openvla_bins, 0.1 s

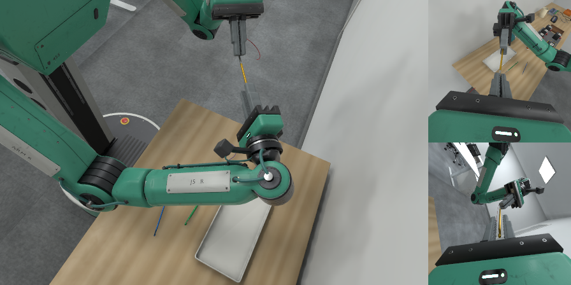R 73 -108 575, -16 -88 45, 27 -47 -84, 16. L 59 -213 613, 9 98 16, -98 11 -14, 3. Camera 754, 7 -49 -87

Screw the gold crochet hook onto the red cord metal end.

128 128 128 130 135 124 36 128 128 128 128 128 128 0
